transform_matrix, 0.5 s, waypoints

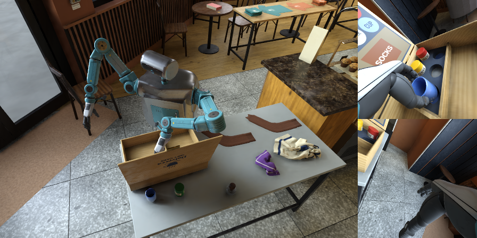R 348 -448 144, 0 0 -100, 100 0 0, 96, tips 15 -12 123, 21 106 124, 4 106 125. L 453 70 96, 0 -1 -100, -99 12 0, 47, tips 15 -16 124, 21 -79 125, 4 -78 125. Base. Camera 1146 409 1162, -68 -21 -70, -28 96 -2
right matrix: -0.001 1.000 0.000 0.348 1.000 0.001 0.001 -0.448 0.001 0.000 -1.000 0.144; gripper: 0.096; thumb: 0.015 -0.012 0.123; index: 0.021 0.106 0.124; middle: 0.004 0.106 0.125
left matrix: -0.121 -0.993 -0.002 0.453 -0.993 0.121 -0.006 0.070 0.006 0.001 -1.000 0.096; gripper: 0.047; thumb: 0.015 -0.016 0.124; index: 0.021 -0.079 0.125; middle: 0.004 -0.078 0.125
base: 0.000 0.000 0.000

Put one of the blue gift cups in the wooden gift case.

right matrix: -0.001 1.000 0.000 0.348 1.000 0.001 0.001 -0.447 0.001 0.000 -1.000 0.144
left matrix: -0.117 -0.993 -0.001 0.452 -0.993 0.117 -0.010 0.071 0.010 0.000 -1.000 0.078; gripper: 0.033; thumb: 0.017 -0.032 0.122; index: 0.021 -0.067 0.123; middle: 0.004 -0.074 0.124
